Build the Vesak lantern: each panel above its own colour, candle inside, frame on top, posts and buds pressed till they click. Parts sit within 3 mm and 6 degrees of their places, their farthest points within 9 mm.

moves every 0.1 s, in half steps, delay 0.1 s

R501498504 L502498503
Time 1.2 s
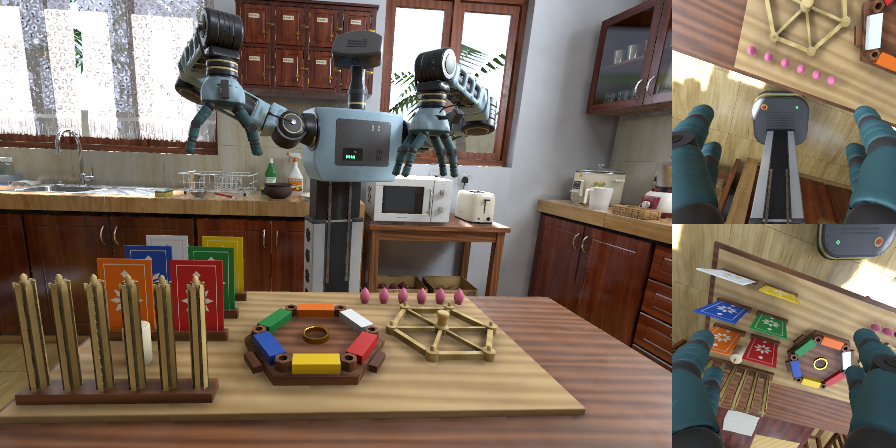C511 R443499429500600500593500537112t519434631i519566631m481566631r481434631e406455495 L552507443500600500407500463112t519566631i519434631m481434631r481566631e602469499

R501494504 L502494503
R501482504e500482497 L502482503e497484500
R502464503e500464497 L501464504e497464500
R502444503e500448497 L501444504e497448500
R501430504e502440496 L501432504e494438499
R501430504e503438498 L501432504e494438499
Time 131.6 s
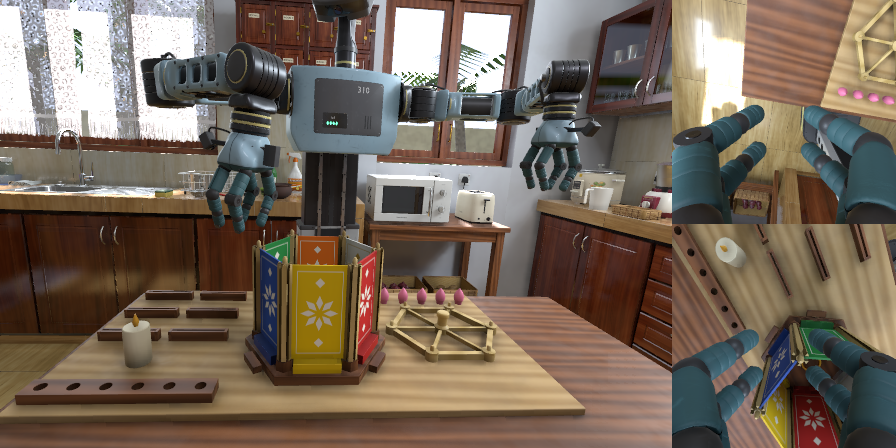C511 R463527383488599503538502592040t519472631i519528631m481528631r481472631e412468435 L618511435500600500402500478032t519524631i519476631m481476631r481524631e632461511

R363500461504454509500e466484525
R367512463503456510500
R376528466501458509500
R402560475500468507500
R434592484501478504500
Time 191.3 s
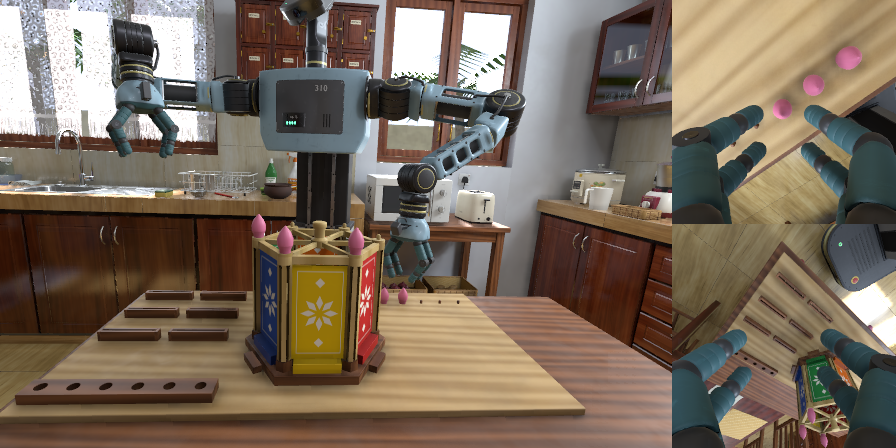C511 R402501431511599488573500569060t519462631i519538631m481538631r481462631e359462504 L544569437495600495420499560033t519524631i519475631m481476631r481524631e604471469

L506544508
L502522503
hold
hold
hold
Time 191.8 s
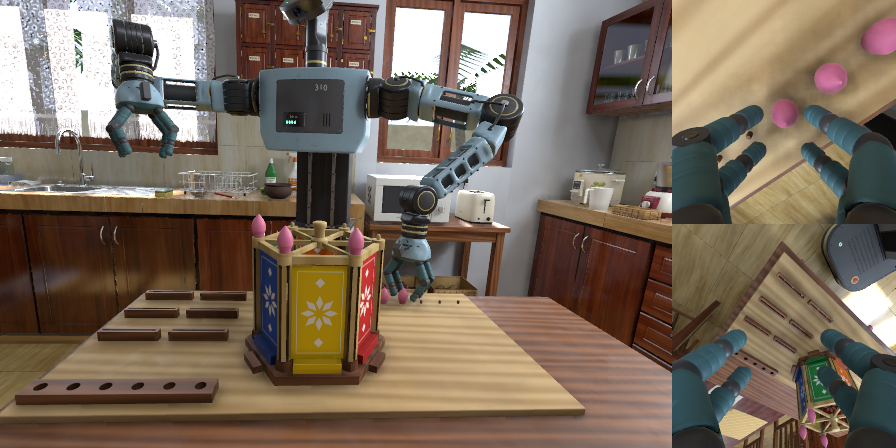C511 R402502431511599488573500569060t519462631i519538631m481538631r481462631e359462504 L546579438495600494420499560033t519524631i519475631m481476631r481524631e602475467

hold
Lt499490500i500511500m500510500r500490500
L498500501500498497500t499497499i500504499m500504499r500496499
Lt500496500i500503500m500503500r500497500
Lt500495500i500504500m500504500r500496500
Lt500496501i500503501r500497501
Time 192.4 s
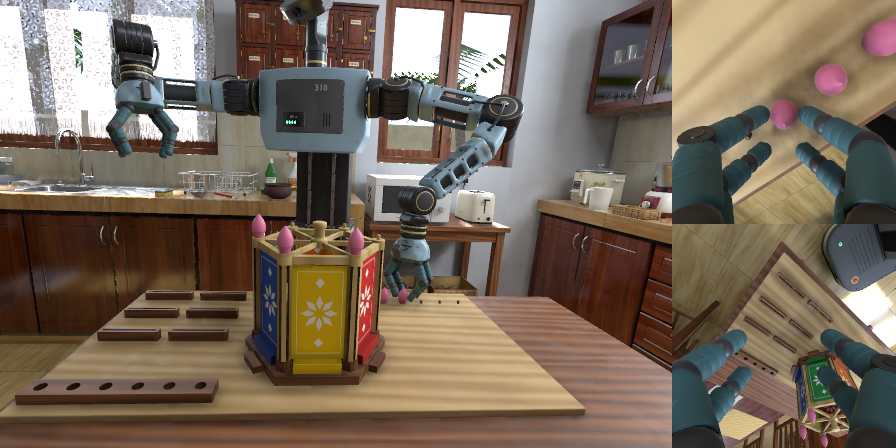C511 R402502431511599488573500569060t519462631i519538631m481538631r481462631e359462504 L546579438496600494420500559023t519519631i519480630m481481631r481519630e601475466

Lt500496500i500504501r500497501
Lt500498499i500502499m500501500r500499500
L501498502t500494497i500509496m500506497r500493497
L501484502t500490496i500515494m500512495r500488495
L500464500t500489495i500517493m500514494r500487494
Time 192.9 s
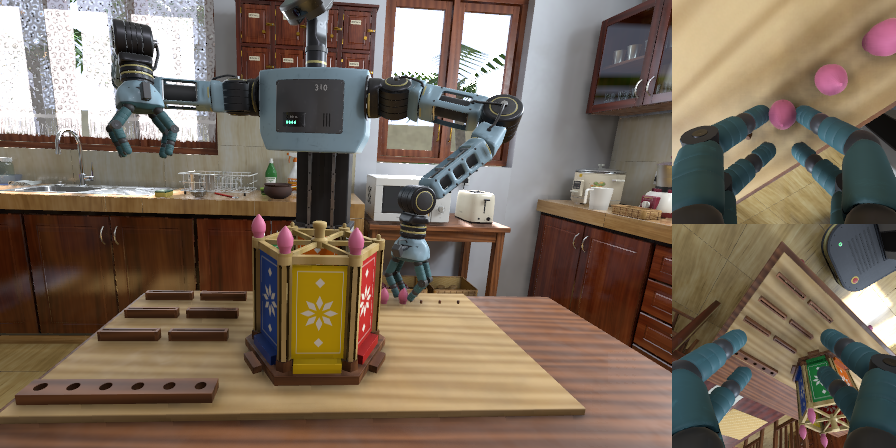C511 R402502431511599488573500569060t519462631i519538631m481538631r481462631e359462504 L546579438496600495419500559018t519516631i519482631m481487630r481513630e601475466

L494436495t500489496i500517494r500490496
L485412486m500506498
L474390477r500495498
L465376469
L459368463
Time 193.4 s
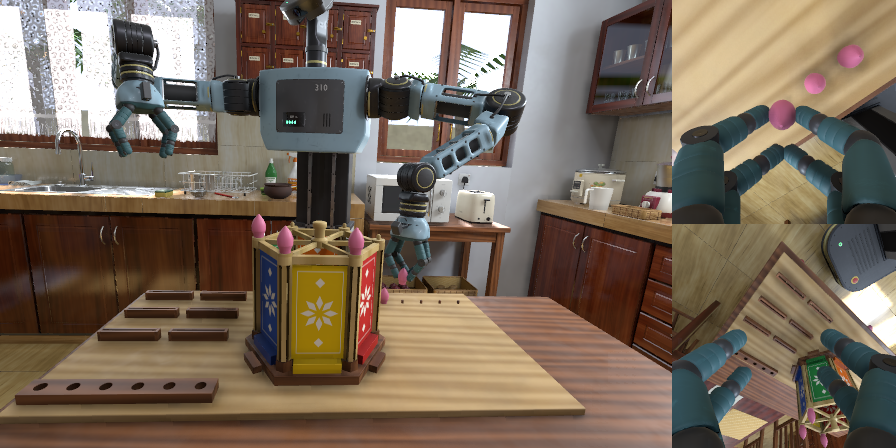C511 R402502431511599488573500569060t519462631i519538631m481538631r481462631e359462504 L543563436496600494419500559017t519515630i519482631m481494627r481506627e604470469

L457364462
L456362463
L456362463
L452364461
L443372460e468482439
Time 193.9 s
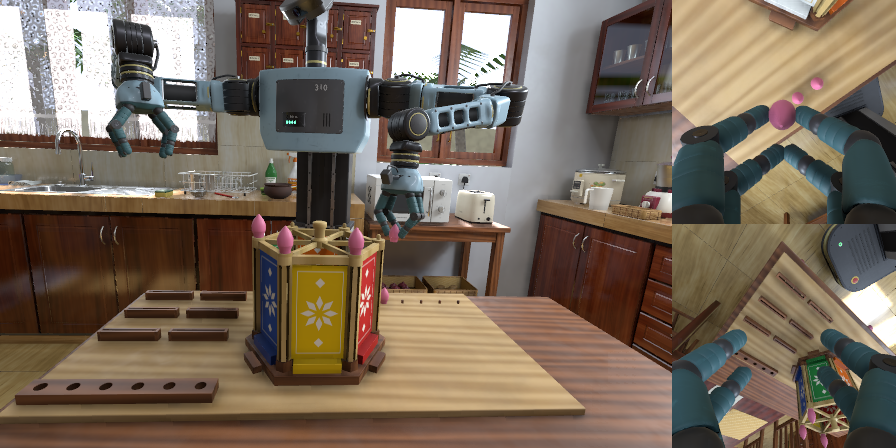C511 R402502431511599488573500569060t519462631i519538631m481538631r481462631e359462504 L535536427496600494419501559017t519515630i519482631m481494627r481506627e603466467

L419396460
L396424462
L372454464
L362476467
L356490469
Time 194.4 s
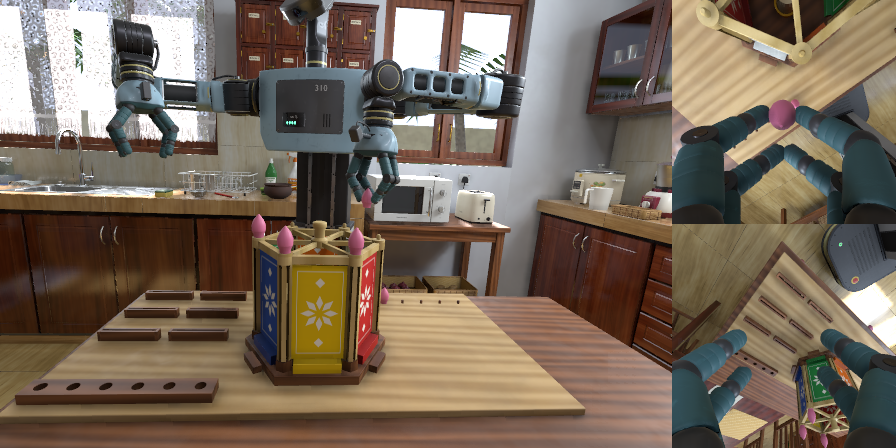C511 R402502431511599488573500569060t519462631i519538631m481538631r481462631e360462504 L519520420497600495419500559017t519515630i519482631m481494627r481506627e592465450

L356498472
L358504472
L368510475
L404526483
L444538491
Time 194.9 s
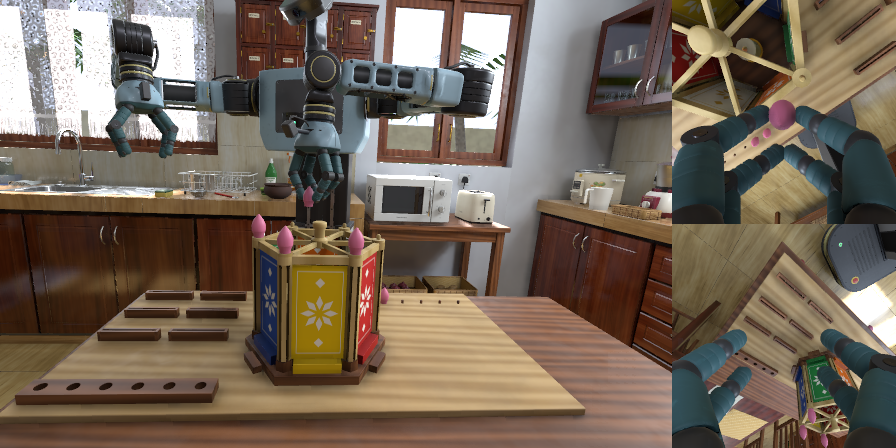C511 R401502431511599488573500569060t519462631i519538631m481538631r481462631e359462504 L488520413497600495419501559017t519515630i519482631m481494627r481506627e567467433

L478534496
hold
hold
hold
L501502502
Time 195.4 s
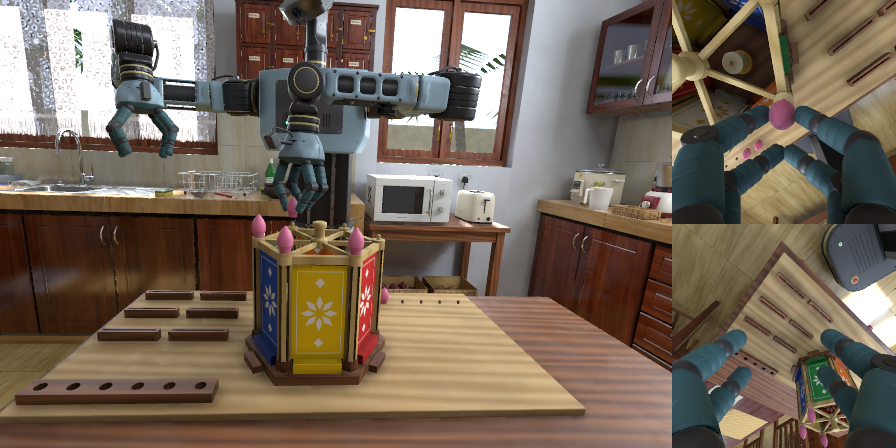C511 R402502431511599488573500569060t519462631i519538631m481538631r481462631e359462504 L483525412497600495419500559017t519515630i519482631m481494627r481506627e560469431

hold
Lt500490497i500518493
hold
L505500504
hold
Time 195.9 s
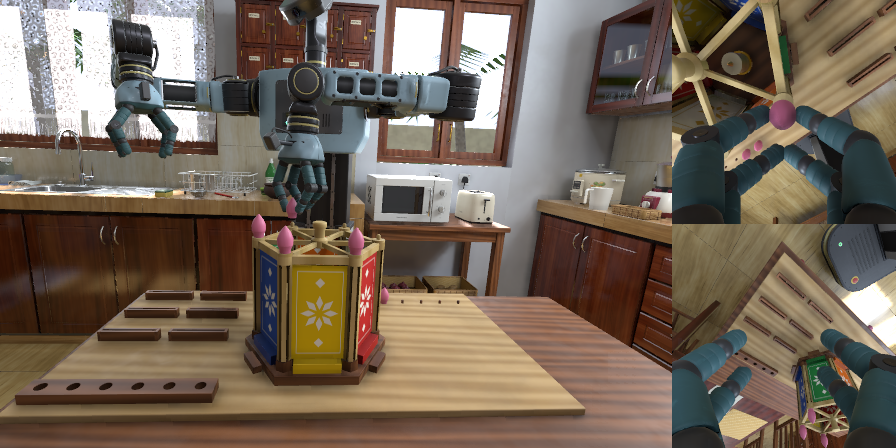C511 R401502431511599488573500569060t519462631i519538631m481538631r481462631e359462504 L483525411496600494419500559017t519516631i519482631m481494627r481506627e560469431

hold
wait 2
L501502502502500499500t500482492i500528486m500515491r500485491
L500508500502500496500t500473486i500540474m500527481r500473481
L500514500t500471484i500542471m500529478r500471478
L501520502t500471484i500543470r500471478
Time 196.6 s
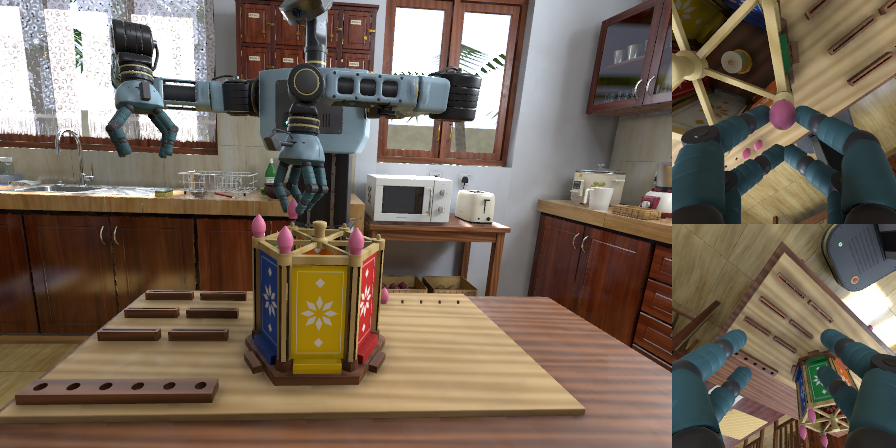C511 R401502431511599488573500569060t519462631i519538631m481538631r481462631e359462504 L483525412497600495419501559016t519515631i519483631m481495627r481506627e560470431

L501522502502500499500i500542470
L502526503r500471479
L501526502i500542471m500528479r500472479
L501524502
L501522502
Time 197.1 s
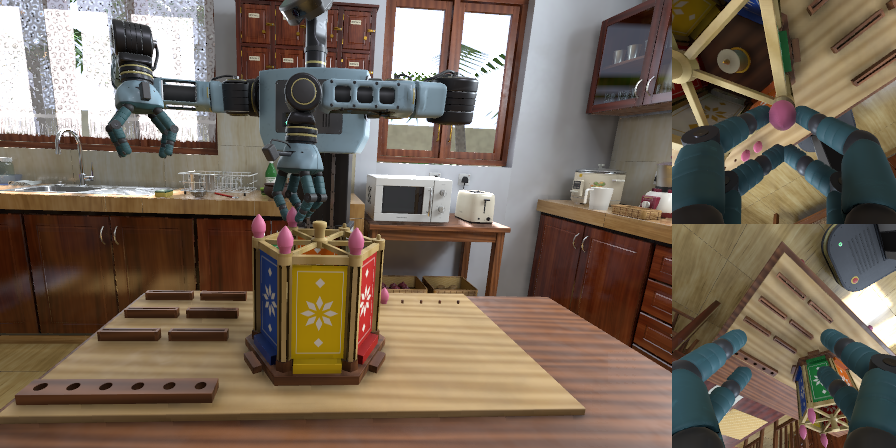C511 R401502431511599488573500569060t519462631i519538631m481538631r481462631e359462504 L483529412498600496420501559015t519514630i519483630m481496627r481505627e559471431

L503522500
L503520500t500471482m500529477r500470477
Li500543470
Lt500470482i500544469m500530476r500469476
Lm500531475r500469475
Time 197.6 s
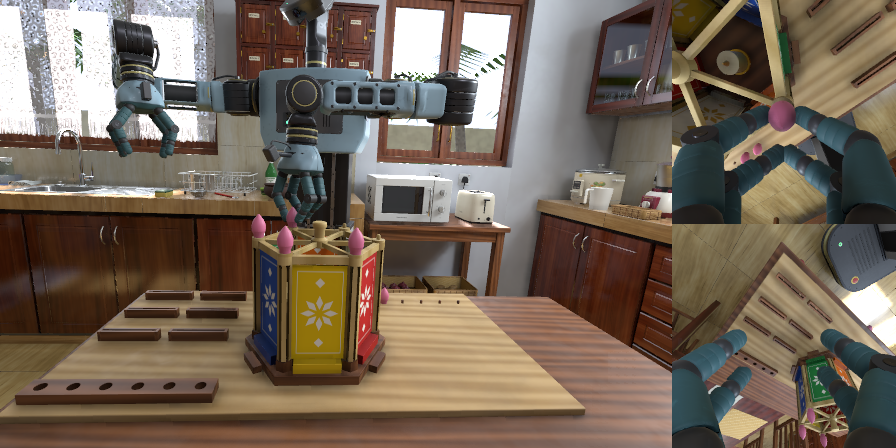C511 R401502431511599488573500569060t519462631i519538631m481538631r481462631e360462504 L483530412498600494419501559015t518514629i519483630m481496627r481505627e559471431

L503516500t500484493i500525488m500517490r500483490
L503510500t500499500i500499500m500499500r500501500
L503502500t500502500i500498500m500498500r500502500
L503496500t500504500i500496500m500496500r500504500
L504480502t500508500i500493500m500489501r500510501
L504464505t500509501i500493501m500487503r500513503
L516450508t500506501i500497501m500487503r500513503
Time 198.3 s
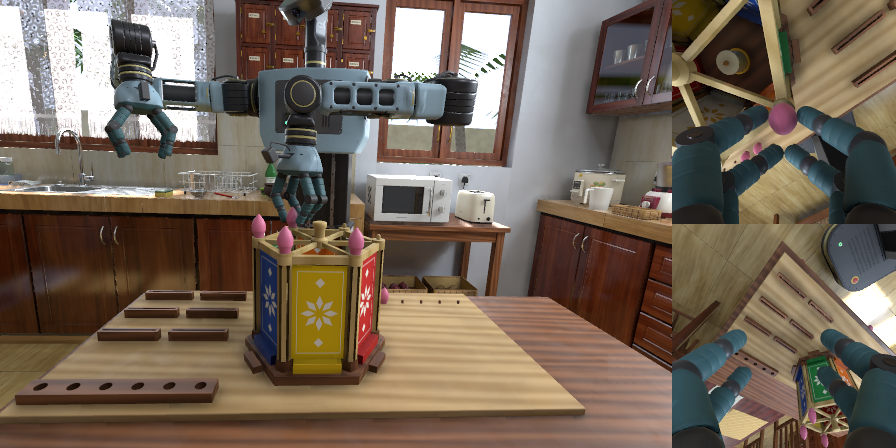C511 R401502430511599488573500569060t519462631i519538631m481538631r481462631e359462504 L483530411498600496420501559022t518518630i519479630m481492627r481509627e559471431

L535438514m500491503
L565442522498500501500m500494501r500506501e562468517
L600462531m500496501r500503501
L627480539500502503500r500502501
L642494545
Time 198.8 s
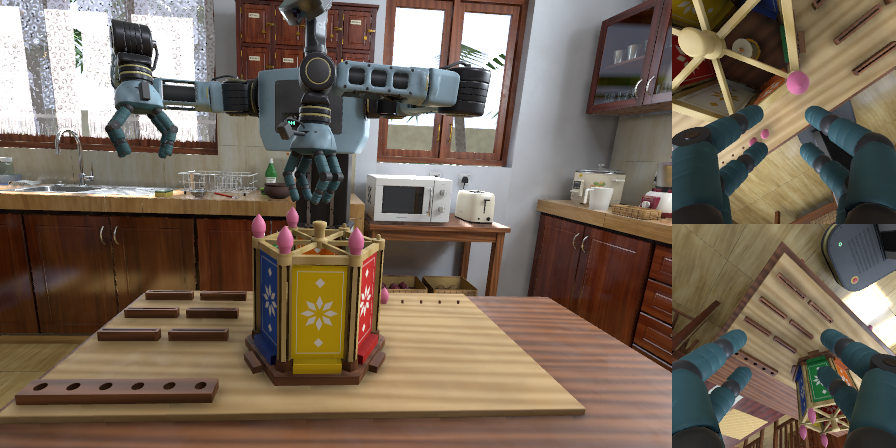C511 R401502431512599488573500569060t519462631i519538631m481538631r481462631e359462504 L491520414498600495420501559034t518525631i519475631m481477631r481523630e568466433

L647500549
L647506549500500500500
L633526549500500500500
L613558549500500500500
L583594546500500500500
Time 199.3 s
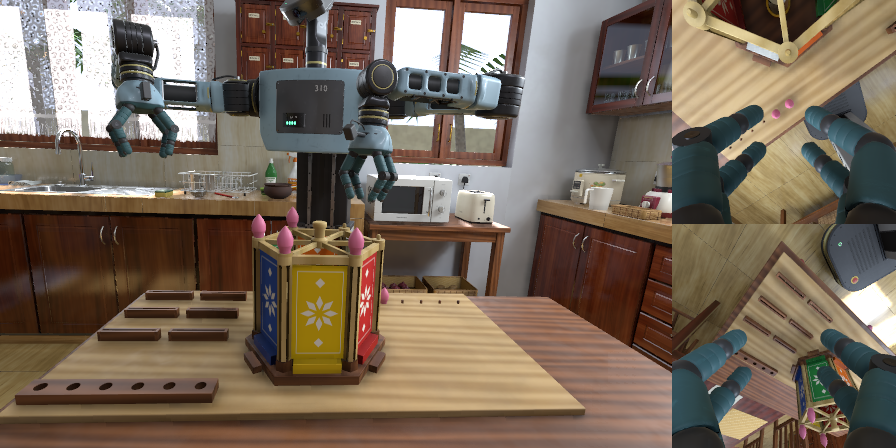C511 R402501431511599488573500569060t519462631i519538631m481538631r481462631e359462504 L517519422496600495420500560033t518525631i519475631m481476631r481524631e594465452

L557620540
L534634537
L526640536
L521642536
L520644537e491532494
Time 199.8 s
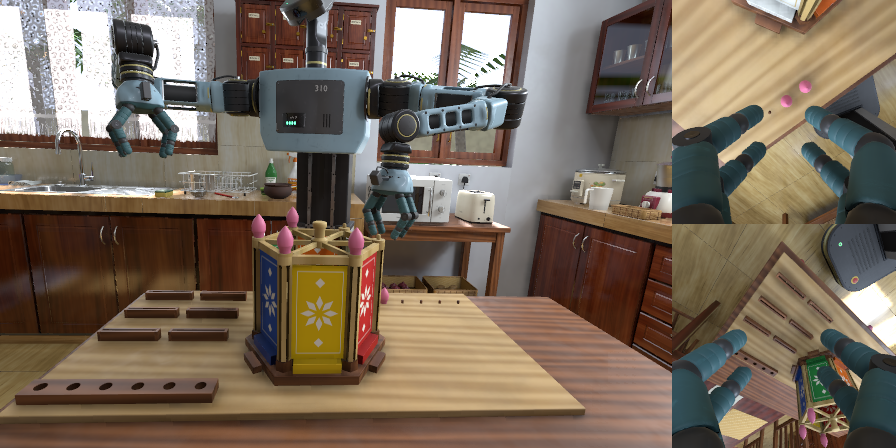C511 R402502431511599488573500569060t519462631i519538631m481538631r481462631e359462504 L531543431496600495420500560033t518525631i519475631m481476631r481524631e601469464

L519640536
L518632531
L513614525
L508590514
L503560508
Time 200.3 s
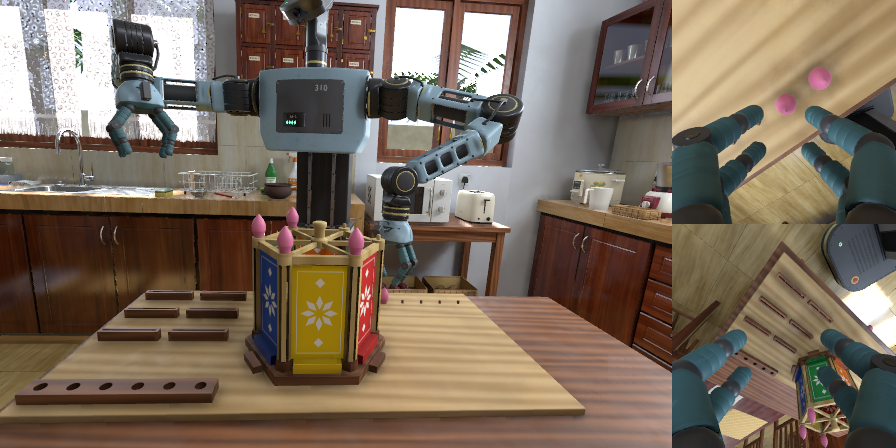C511 R402501431511599488573500569060t519462631i519538631m481538631r481462631e359462504 L534568436496600495420500560033t518525631i519475631m481476631r481524631e599476462

L502532503
hold
hold
hold
hold
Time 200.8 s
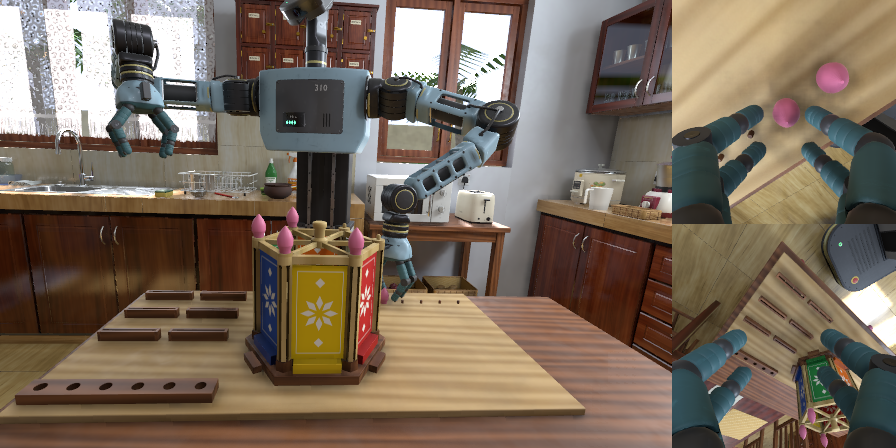C511 R402502431511599488573500569060t519462631i519538631m481538631r481462631e359462504 L535578438496600494420500560033t518525631i519475631m481476631r481524631e597479460

hold
hold
L498498501
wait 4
L500502503t500489500i500511500m500510500r500490500
Lt500498500i500505499m500505499r500495499
L501502504t500497500i500504500m500504500r500496500
Lt500496500i500505500m500505500r500495500
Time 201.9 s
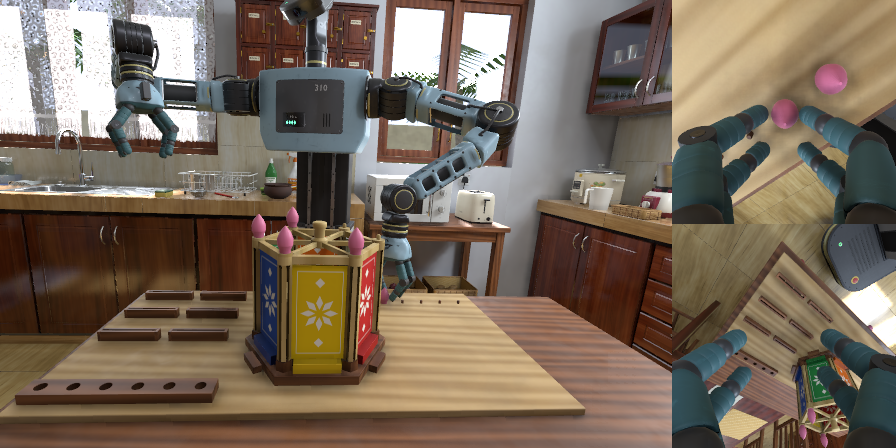C511 R402502431511599488573500569060t519462631i519538631m481538631r481462631e359462504 L535578438496600494420500560022t518519631i519481631m481481631r481519631e597480460

Lt500496500m500504500r500496500
L500500503t500496500m500504500r500496500
Lt500498499i500506498m500504499r500496499
L500498503t500494497i500512495m500509496r500491496
L501484502t500490496i500517492m500513494r500487494
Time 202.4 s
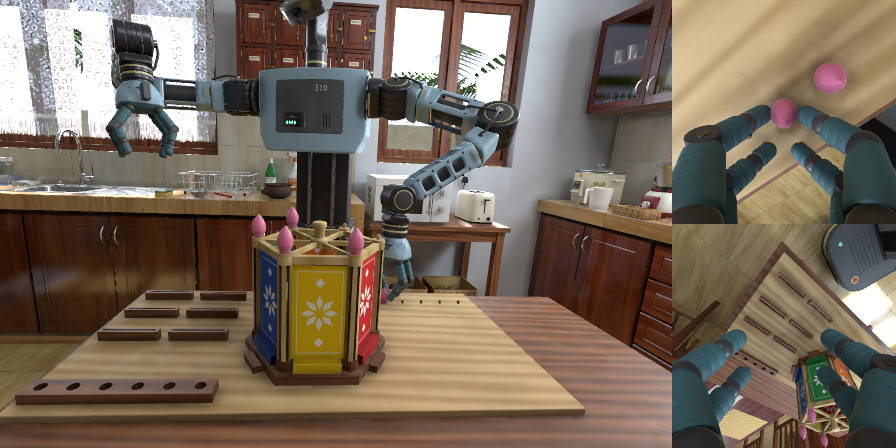C511 R402502431511599488573500569060t519462631i519538631m481538631r481462631e359462504 L535578438496600494420500560019t518518631i519483632m481486630r481514631e597480460

L500466500i500516493
L498438497t500489497i500516494m500508497r500492497
L493414490i500516494
L490390483
L485374476
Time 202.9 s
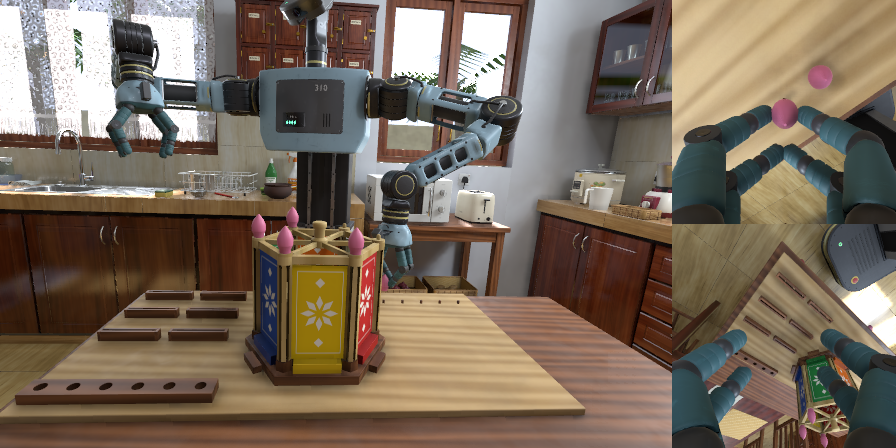C511 R402502431511599488573500569060t519462631i519538631m481538631r481462631e359462504 L534568437496600494420500560017t518517631i519484631m481494627r481506627e599476462

L483366473
L482362471
L483362473
L482362471
L482364466
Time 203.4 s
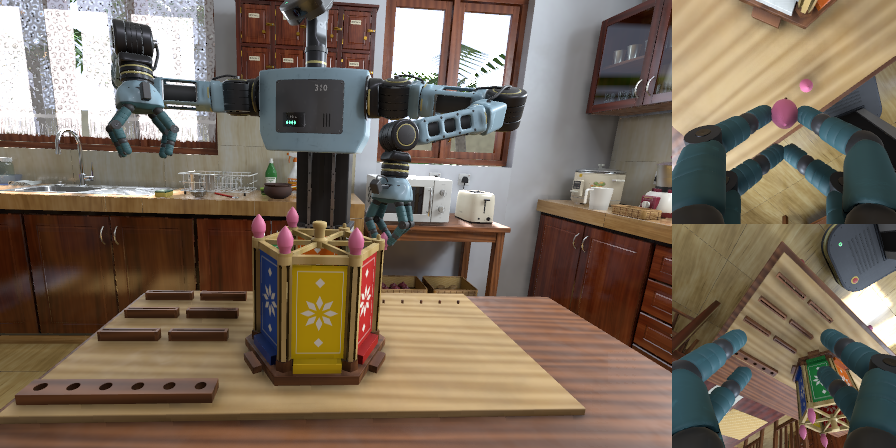C511 R402502431511599488573500569060t519462631i519538631m481538631r481462631e359462504 L531544432496600494420500560017t518517631i519484631m481494628r481506628e601469464

L481370454e485470469
L477396428
L475426402
L473458378
L473480368
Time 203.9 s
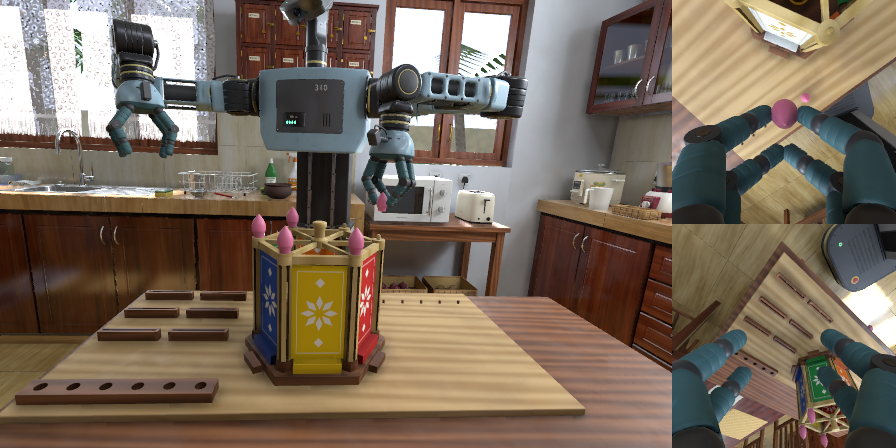C511 R402501431511599488573500569060t519462631i519538631m481538631r481462631e359462504 L527520418496600495420500560017t518517631i519484631m481494628r481506628e598464457

L476498369
L479510379
L486526413
L491536450
L497532480
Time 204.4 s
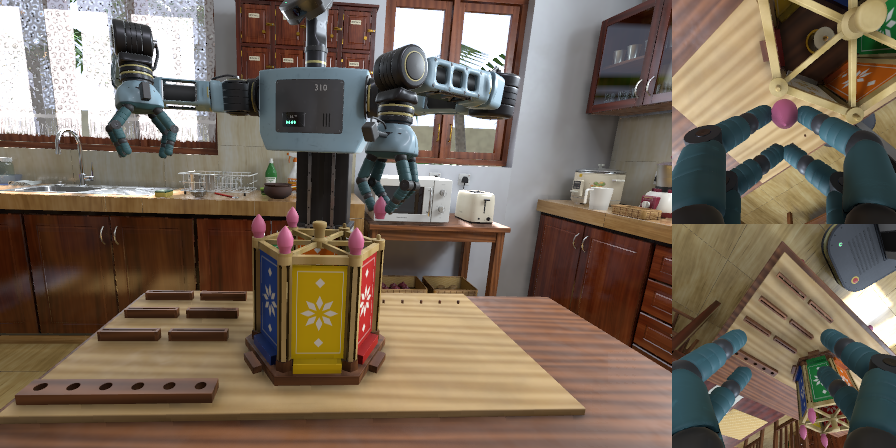C511 R401502431511599488573500569060t519462631i519538631m481538631r481462631e359462504 L522521394496600496420499560017t518517631i519484631m481494628r481506628e586466444

L501520494
hold
hold
hold
hold
L500502500502500499500t500482492i500528485m500516490r500483490
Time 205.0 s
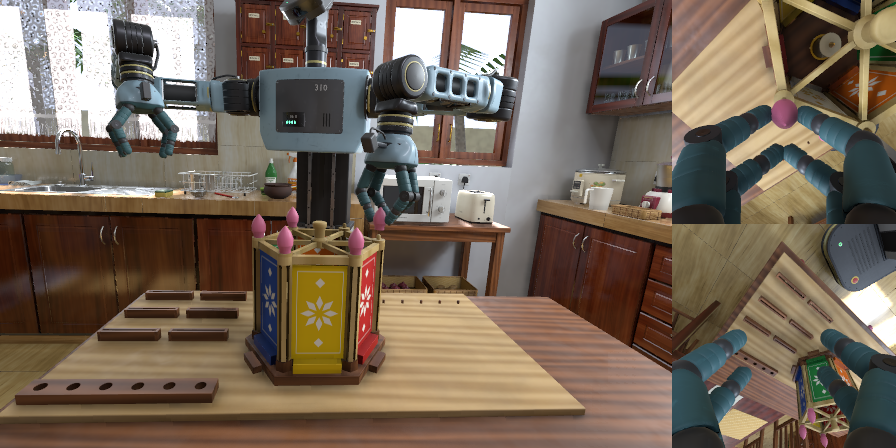C511 R402502431511599488573500569060t519462631i519538631m481538631r481462631e359462504 L522525392496600495420500560017t518517631i519484631m481494628r481506628e585467443

L499506498506500498500t500472484i500541472m500529478r500471478
L499514498t500470482i500544467m500532474r500468474
L499520498t500470482i500545466m500532474r500468474
L500524500t500471483
L501526502
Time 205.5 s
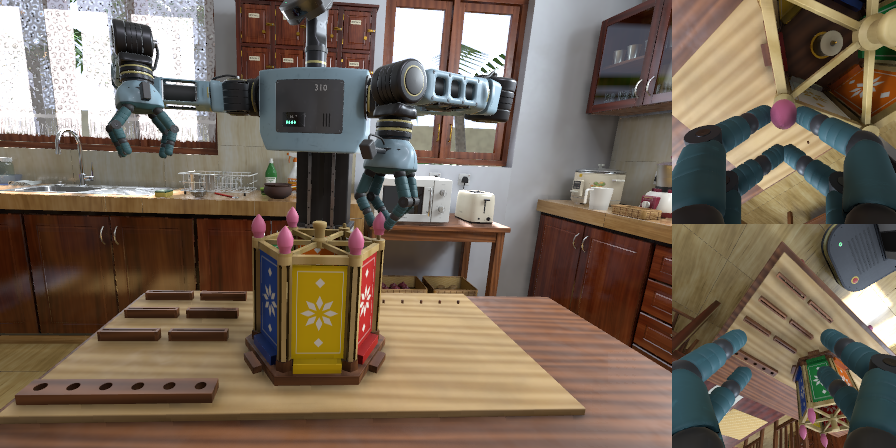C511 R402502431511599488573500569060t519462631i519538631m481538631r481462631e359462504 L522527392497600497420499560015t518515630i519484631m481495627r481505627e583468442

L501526504e495502496
L502524503
L501522502
hold
hold
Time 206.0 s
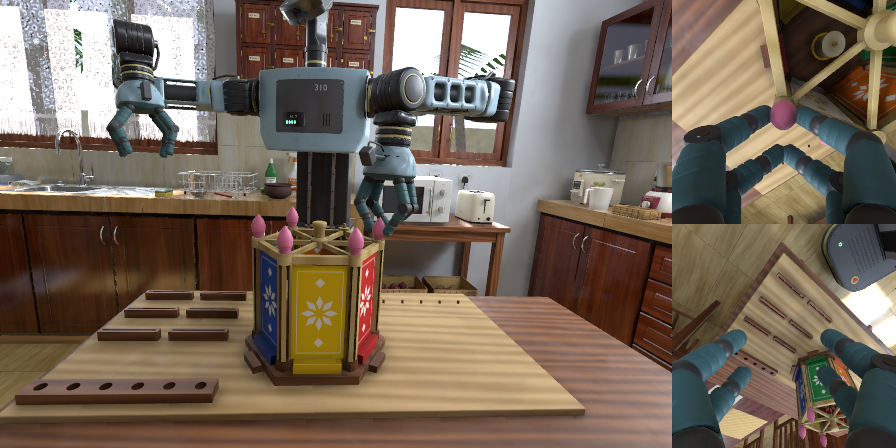C511 R401501432511599488573500569060t519462631i519538631m481538631r481462631e359462504 L522530392496600496420499560015t518515629i519484631m481495627r481505627e583468442

hold
L501514502t500484493i500526487m500518489r500482489
L501508502t500499500i500499500m500500501r500501500
L501502502t500502500i500498500m500498500r500502500
L503494500t500504500i500496500m500496500r500504500
L504476502t500507501i500494500m500489501r500511501
